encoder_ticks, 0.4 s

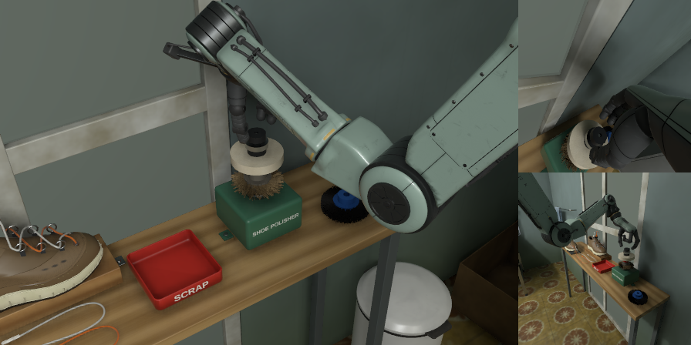R joints -14 21 94 -38 -105 68, 641 14 238, 0 0 -100, 38 -92 0, 56, tips 20 19 149, 31 94 150, 8 94 150, -13 48 80. Torso joints 787. Camera -111 525 827, 65 -45 -61, -58 -82 -2
1892,2292,3113,1614,858,2820,56,20,19,149,31,94,150,8,94,150,-13,48,80,787

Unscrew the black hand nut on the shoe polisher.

1887,2336,3016,1598,798,2983,56,20,19,149,31,94,150,8,94,150,-13,48,79,787
